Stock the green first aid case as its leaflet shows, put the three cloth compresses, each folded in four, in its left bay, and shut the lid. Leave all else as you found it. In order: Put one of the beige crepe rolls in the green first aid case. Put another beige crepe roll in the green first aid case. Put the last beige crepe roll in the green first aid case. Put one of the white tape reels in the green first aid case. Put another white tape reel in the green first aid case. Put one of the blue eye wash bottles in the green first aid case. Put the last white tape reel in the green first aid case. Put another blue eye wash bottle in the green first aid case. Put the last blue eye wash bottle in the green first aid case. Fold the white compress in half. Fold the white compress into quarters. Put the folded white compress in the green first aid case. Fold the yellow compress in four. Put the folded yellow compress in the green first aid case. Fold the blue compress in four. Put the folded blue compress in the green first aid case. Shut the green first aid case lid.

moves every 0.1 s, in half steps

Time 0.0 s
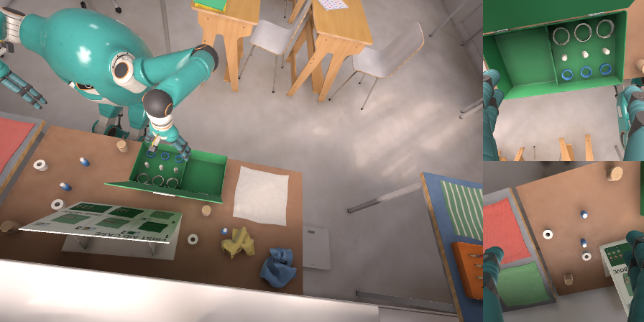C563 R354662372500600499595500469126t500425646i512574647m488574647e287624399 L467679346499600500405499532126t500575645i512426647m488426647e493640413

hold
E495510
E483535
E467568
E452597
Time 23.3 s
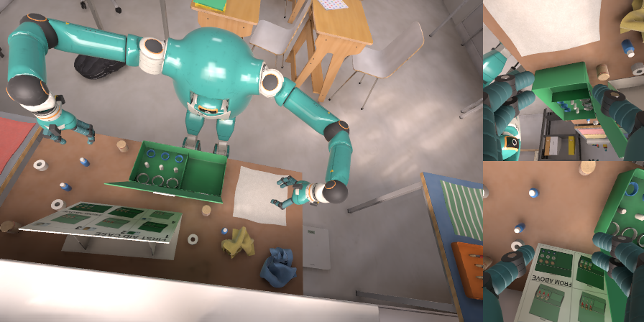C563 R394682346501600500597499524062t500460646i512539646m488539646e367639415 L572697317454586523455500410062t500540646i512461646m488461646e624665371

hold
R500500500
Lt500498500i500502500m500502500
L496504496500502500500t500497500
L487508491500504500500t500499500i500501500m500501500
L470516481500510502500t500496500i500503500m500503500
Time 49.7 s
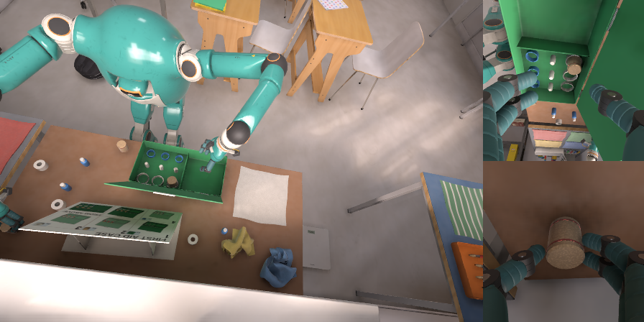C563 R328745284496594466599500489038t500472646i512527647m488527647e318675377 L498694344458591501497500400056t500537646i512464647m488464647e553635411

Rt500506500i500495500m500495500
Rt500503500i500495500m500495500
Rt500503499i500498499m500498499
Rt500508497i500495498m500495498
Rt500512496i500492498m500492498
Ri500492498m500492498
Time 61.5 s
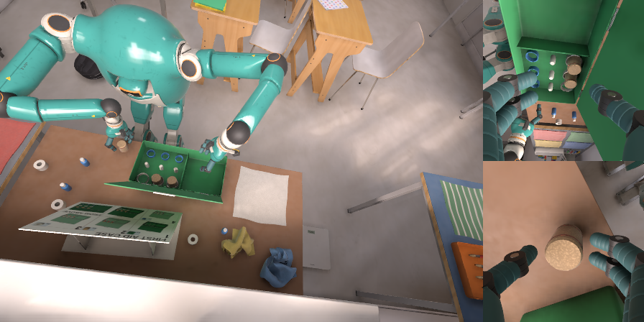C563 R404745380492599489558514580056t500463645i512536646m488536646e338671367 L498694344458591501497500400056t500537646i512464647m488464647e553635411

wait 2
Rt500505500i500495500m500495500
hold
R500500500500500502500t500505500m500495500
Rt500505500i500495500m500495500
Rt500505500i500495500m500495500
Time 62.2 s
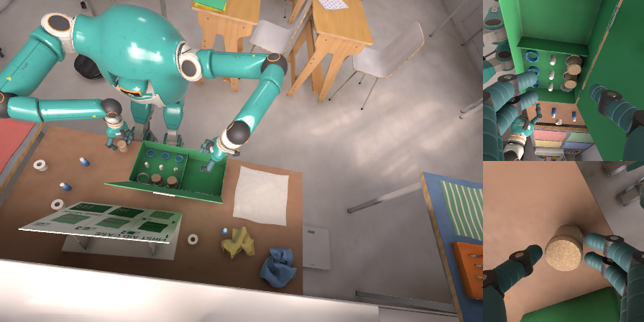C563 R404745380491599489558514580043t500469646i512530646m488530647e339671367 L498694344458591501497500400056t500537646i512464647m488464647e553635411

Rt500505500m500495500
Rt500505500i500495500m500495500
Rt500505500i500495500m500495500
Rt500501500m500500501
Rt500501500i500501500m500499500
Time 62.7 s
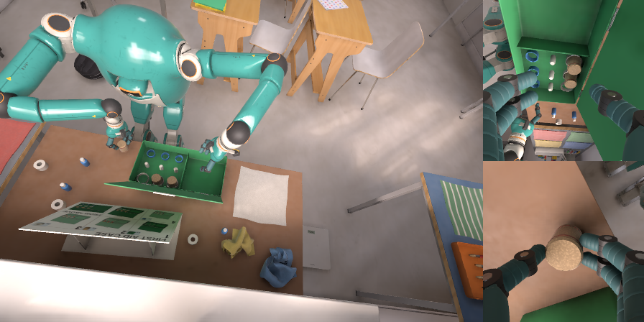C563 R404745380491599489558514580035t500473646i512525647m488526647e339671367 L498694344458591501497500400056t500537646i512464647m488464647e553635411

Rt500506498i500498499m500496498
Rt500510497i500495499m500492498
Rt500513496i500491498m500491497
Rt500511497
Rm500490498
hold
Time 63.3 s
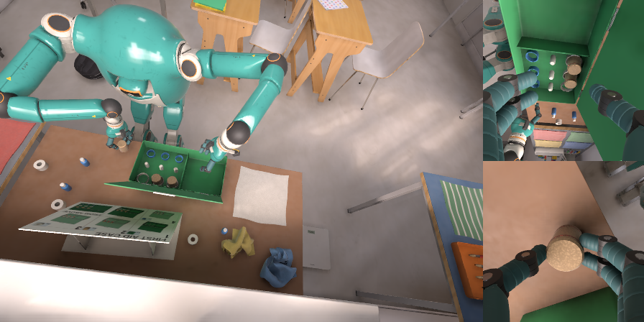C563 R404745380491599489558514580033t500475645i512524646m488525647e339671367 L498694344458591501497500400056t500537646i512464647m488464647e553635411

hold
hold
R500490500
R500476500
R502454498
R503434496
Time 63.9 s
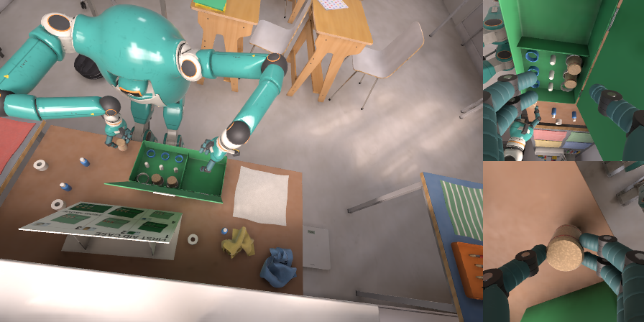C563 R404740380491599489558514580033t500475645i512524646m488525647e338668367 L498694344458591501497500400056t500537646i512464647m488464647e553635411

R511426489500500498500
R518428480
R530434466500502500500
R541442455
R546456448500506500500
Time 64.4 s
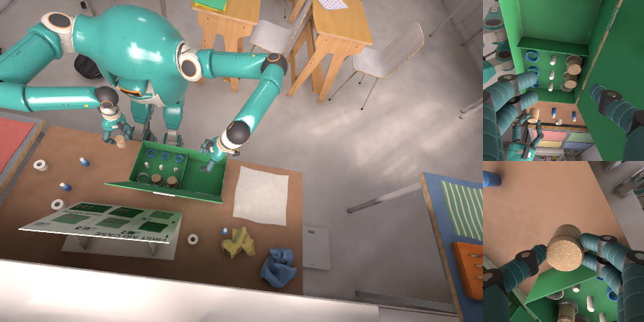C563 R411721373492599489559514580033t500475645i512524646m488525647e342656365 L498694344458591501497500400056t500537646i512464647m488464647e553635411

R549470442500510500500
R551484435500516500500
R552494433500520500500e555492491
R552500431500522500500
R552502431498520500500
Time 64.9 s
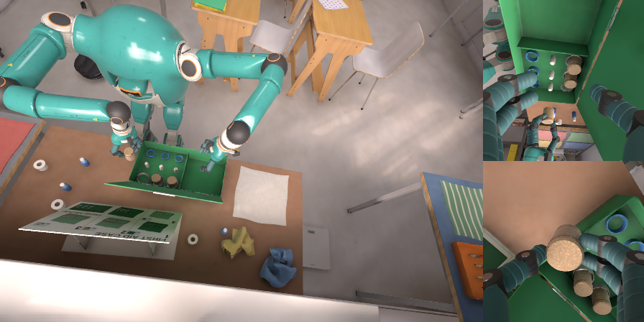C563 R425717355490599491571514569033t500475645i512524646m488525647e356653363 L498694344458591501497500400056t500537646i512464647m488464647e553635411

R549514436498518500500
R541528441498514500500
R529544454
R516554468
R506546483500500498500
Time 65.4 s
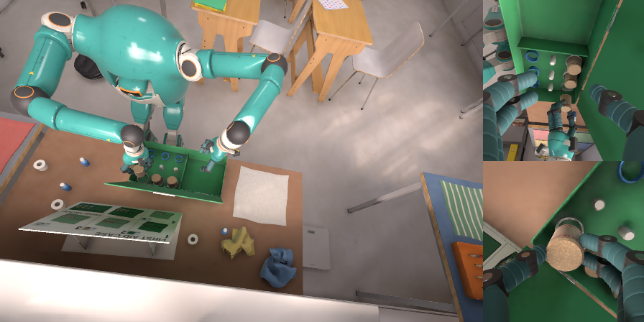C563 R435725342488599492577514562032t500475645i512524646m488525647e369660363 L498694344458591501497500400056t500537646i512464647m488464647e553635411

R501530494
R500516500
hold
R500500500498500500500
hold
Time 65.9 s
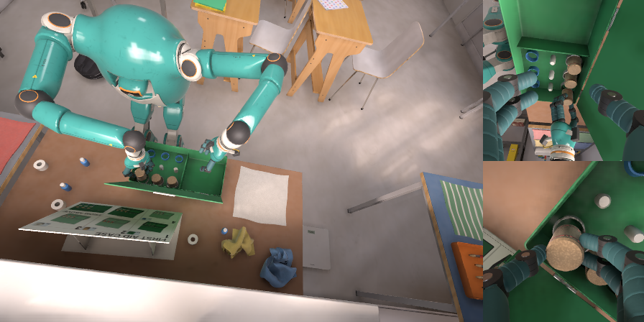C563 R435730341489599491577514562032t500475645i512524646m488525647e369663363 L498694344458591501497500400056t500537646i512464647m488464647e553635411

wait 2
R500500500
R500502500
R500506500
R500510500
R500512500
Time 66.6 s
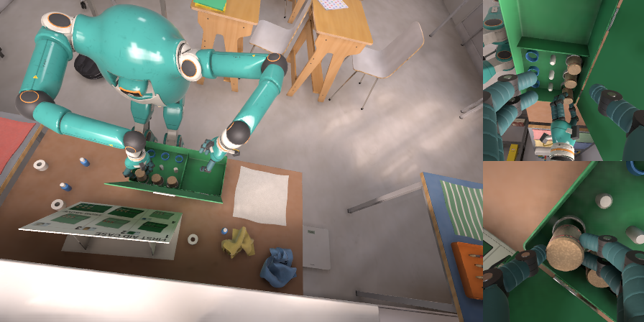C563 R435731341489599491577514562032t500475645i512524646m488525647e369663363 L498694344458591501497500400056t500537646i512464647m488464647e553635411

R498512500
R498512500
R500512500
R500510500
R500510498
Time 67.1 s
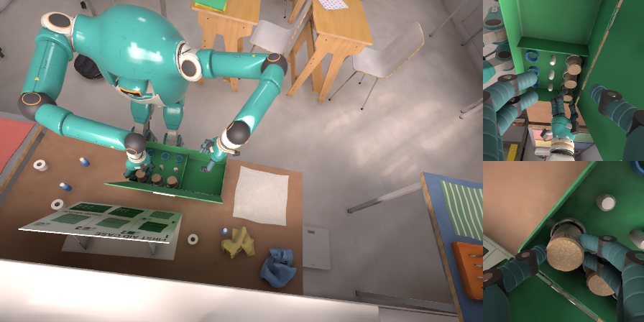C563 R435734341489599491577514562032t500475645i512524646m488525647e369665363 L498694344458591501497500400056t500537646i512464647m488464647e553635411

R500512498
R500512500
R500510500
R500510500
R500508502
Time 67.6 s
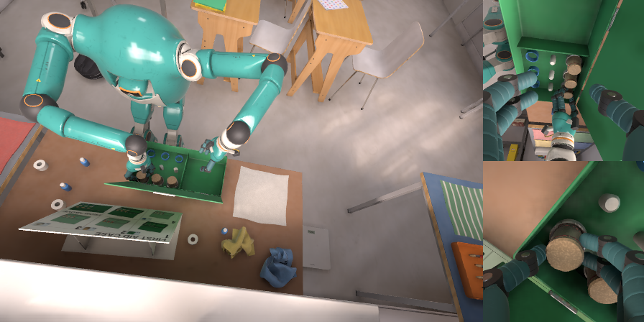C563 R435737340489599491577514562032t500475645i512524646m488525647e369667363 L498694344458591501497500400056t500537646i512464647m488464647e553635411

R500500500
hold
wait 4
Rt500509497m500491497
Rt500505499i500496499m500496499
Rt500499500i500501500m500501500
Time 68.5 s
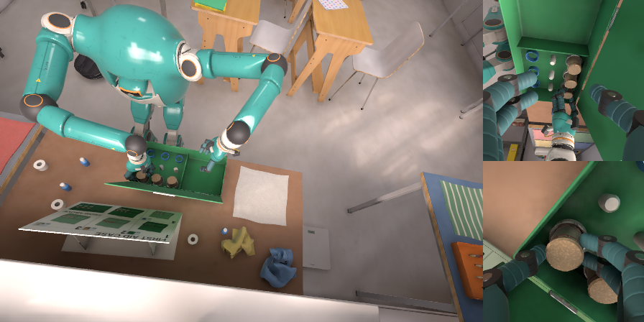C563 R435737340489599491577514562033t500474645i512524646m488525647e369667363 L498694344458591501497500400056t500537646i512464647m488464647e553635411

Rt500499500i500502500m500502500
Rt500498500i500503500m500503500
hold
hold
R500500502t500499500
hold
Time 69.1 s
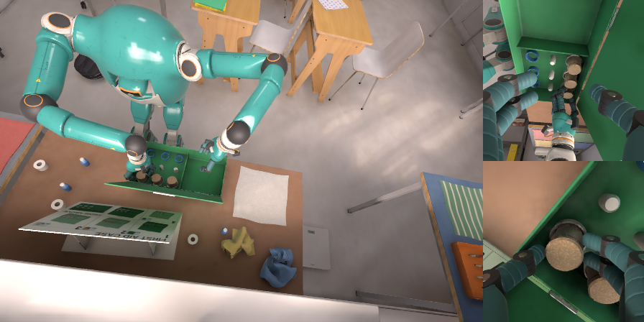C563 R435737340489599491577514562039t500472645i512527646m488528647e369667363 L498694344458591501497500400056t500537646i512464647m488464647e553635411

R500500500
hold
hold
R500498500
R502488502t500499500
R502474502
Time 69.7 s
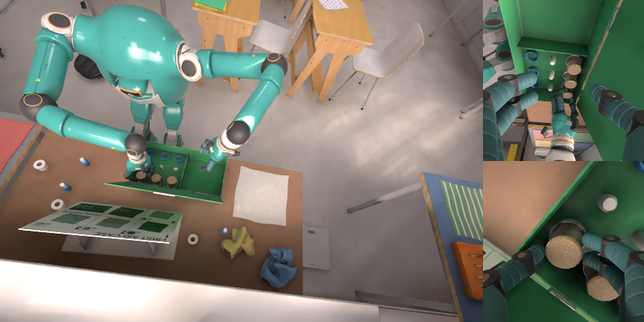C563 R435735341489599491577514562040t500471646i512527646m488528647e369666363 L498694344458591501497500400056t500537646i512464647m488464647e553635411

R498456502
R488442501502502500500
R466444500502504498500
R441456499502506498500t500496500i500505500m500504500
R421466496502508498500t500493500i500508500m500507500
